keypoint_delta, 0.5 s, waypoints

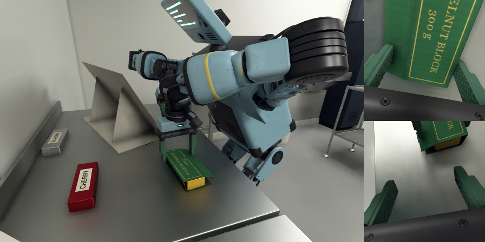R -10 269 681, 26 74 -62, -93 1 -37, 78. L -8 334 548, 2 100 1, -92 3 -39, 82. Base. Camera 371, 0 38 93, 100 -1 0

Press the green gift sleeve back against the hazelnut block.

R500500500500500499500501499 L496514497513503507495499500 B500500500
